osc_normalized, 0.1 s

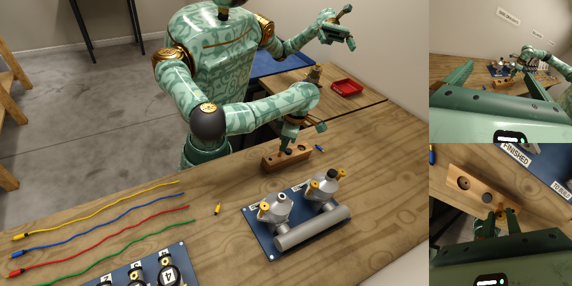R 460 -67 120, -1 2 -100, 41 -91 -2, 25. L 379 326 333, 63 -78 -7, -76 -63 16, 110. Base. Camera 656 -627 701, -47 49 -74, 70 71 3

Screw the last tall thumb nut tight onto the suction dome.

[0.046, -0.047, 0.051, -0.002, 0.000, 0.238, 1.00, 0.000, 0.000, 0.000, 0.000, 0.000, 0.000, -1.00, 0.000, 0.000, 0.000]
